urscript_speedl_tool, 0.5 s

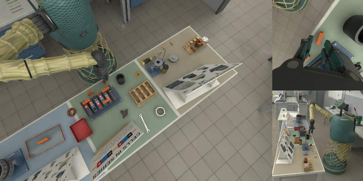R -240 888 377, -10 99 -13, 82 1 -57, 37. Base. Camera 960, 1 95 30, 100 -1 0

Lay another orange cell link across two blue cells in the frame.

speedl(in_tool([0.001, 0.000, 0.006, 0.00, 0.00, 0.00]), a=5)
rq_move(171)
set_base([0.000, 0.000, 0.000])
